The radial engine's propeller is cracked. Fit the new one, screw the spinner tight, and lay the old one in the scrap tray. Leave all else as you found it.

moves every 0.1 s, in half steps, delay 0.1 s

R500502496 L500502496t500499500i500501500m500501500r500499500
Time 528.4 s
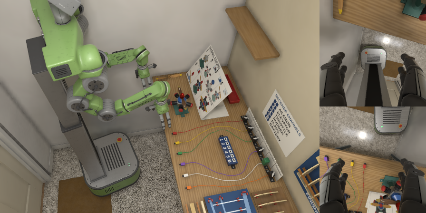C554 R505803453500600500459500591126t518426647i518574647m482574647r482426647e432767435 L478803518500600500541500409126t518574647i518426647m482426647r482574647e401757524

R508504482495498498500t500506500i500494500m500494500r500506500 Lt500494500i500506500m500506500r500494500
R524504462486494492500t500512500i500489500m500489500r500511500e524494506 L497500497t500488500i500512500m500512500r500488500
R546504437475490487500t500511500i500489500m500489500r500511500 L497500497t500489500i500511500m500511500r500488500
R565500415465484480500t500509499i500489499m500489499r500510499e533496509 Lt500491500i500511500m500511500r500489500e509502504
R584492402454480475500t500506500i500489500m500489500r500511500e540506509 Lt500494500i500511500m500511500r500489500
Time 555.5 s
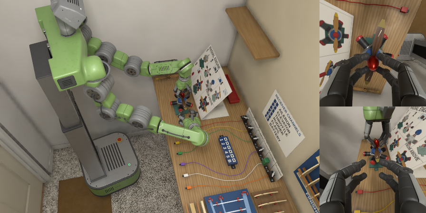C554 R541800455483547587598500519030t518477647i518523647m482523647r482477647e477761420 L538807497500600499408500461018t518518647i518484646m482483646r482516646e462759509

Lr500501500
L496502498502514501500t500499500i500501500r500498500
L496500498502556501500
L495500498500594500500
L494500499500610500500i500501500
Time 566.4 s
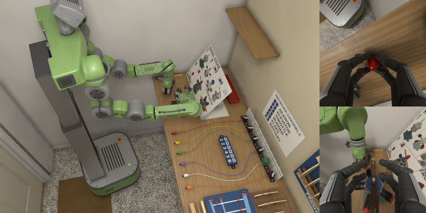C554 R538800498483547587598500519030t518477647i518523647m482523647r482477647e469770436 L516841532500600500532500595014t518515646i518486646m482486646r482514646e437782526

Lt500503500i500496500m500496500r500504500
Lr500501500
Lt500499500
R496502494
R494502493
hold
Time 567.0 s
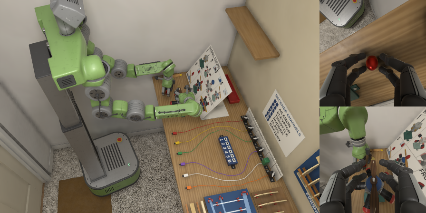C554 R537800498483547587598500519030t518477647i518523647m482523647r482477647e469770436 L516841532500600500532500595030t518523646i518476646m482477646r482523646e437782526

R496500494
hold
hold
R499510497e516512509 L497488497e515504511
R500520496 L497474497e517502512
R500528496500500500500 L497464497e519492511
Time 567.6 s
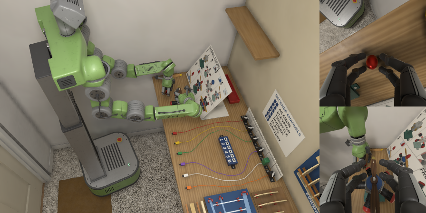C554 R537802498483547587598500519030t518477647i518523647m482523647r482477647e469771436 L516840532500600500531500595030t518523646i518476646m482477646r482523646e437782526

R500528496 L497458497e519480511
R500528496 L495466496e519482511
R500522496 L497474497
R497512497 L497486497
R497506497
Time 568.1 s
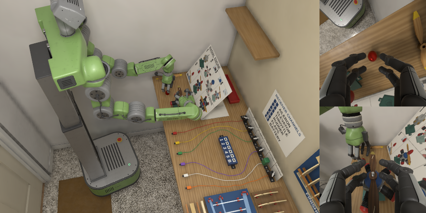C554 R538808498483547587598500519030t518477647i518523647m482523647r482477647e470774436 L516831532500600500532500595030t518523646i518477646m482477646r482523646e438781526

hold
hold
Rt500503500i500497500m500497500r500503500
Rt500505500i500495500m500495500r500505500
Rt500505500i500495500m500495500r500505500
Rt500505500i500495500m500495500r500505500
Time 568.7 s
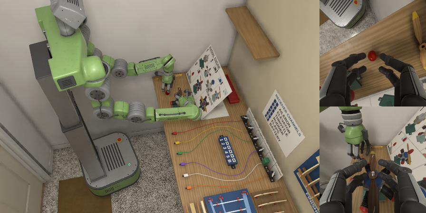C554 R538808498483547587598500519023t518481647i518520647m482520647r482480647e470774436 L516831532500600500532500595030t518523646i518477646m482477646r482523646e438780526

Rt500505500i500495500m500495500r500505500
Rt500505500i500495500m500498500r500502500
Rt500505500i500495500m500500499r500500499
Rt500505500i500495500m500500499r500500499
Rt500505500i500495500
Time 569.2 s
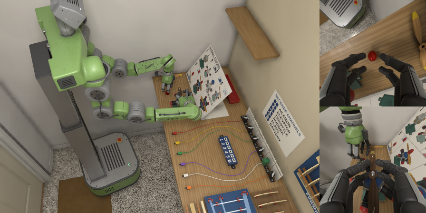C554 R538808498483547587598500519008t518488647i518513647m482518647r482482647e470774436 L516831532500600500532500595030t518523646i518477646m482477646r482523646e438780526

Rt500505500i500495500
Rt500505500i500495500
Rt500501500i500499500m500499500r500501500
Rt500503498i500495497m500494498r500506498
Rt500506496i500490494m500489496r500511496
Rt500508496i500488494m500486495r500514495
Rt500502499i500497499m500496499r500504499
hold
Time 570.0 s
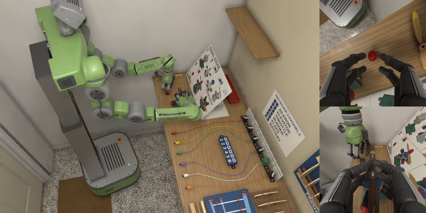C554 R538808498483547587598500519000t518494646i518507646m482517646r482483646e470774436 L516831532500600500532500595030t518523646i518476646m482477646r482523646e438780526

Rt500501499i500498499
hold
hold
hold
Ri500497499
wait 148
R497496497 L497496497
R497482497 L498482499
R496466494 L498468504503502499500
R498454486500502500500 L500466509507512499500
R501452474500504500500 L501474513514524498500
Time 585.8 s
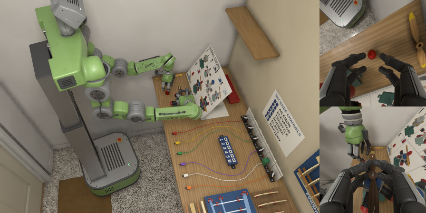C554 R538804498484547587598500519000t518494646i518507646m482517646r482483646e469773436 L517827532500600501532499595030t518523646i518476646m482477646r482523646e439779526

R506472443500512500500 L502484519521540497500
R511494413500520500500 L503494521527552495500
R513508394502524501500t500500501i500500501m500501501r500499501 L504502526531556494500
R515510390503526499500t500502501i500497501m500498501r500502501 L505506528532556493500
R515512390500526500500 L504510530532556493500
